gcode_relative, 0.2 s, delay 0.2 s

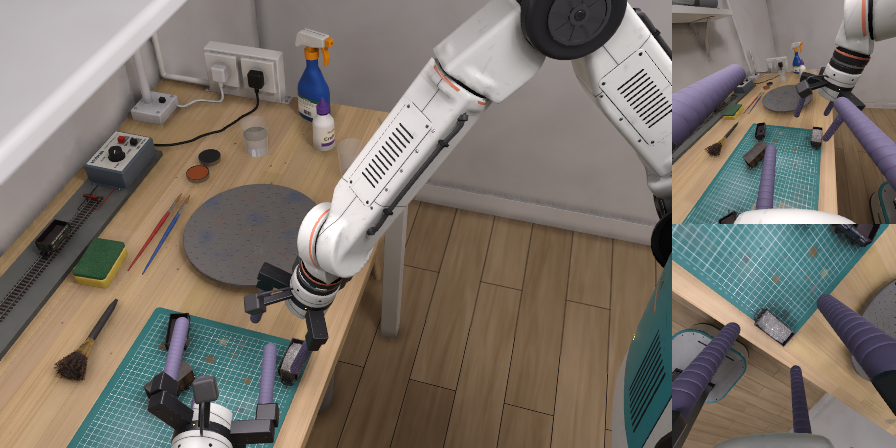R 608 -44 897, 33 0 -94, 94 0 33, 102. L 636 116 1045, 30 -95 -7, -95 -30 7, 116. Camera 325 555 1767, 23 -68 -69, -95 -30 -2

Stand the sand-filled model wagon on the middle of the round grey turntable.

T1 G91 G1 X4.9 Y-0.6 Z-14.8 A0.0 B0.0 C-0.3 S102.0
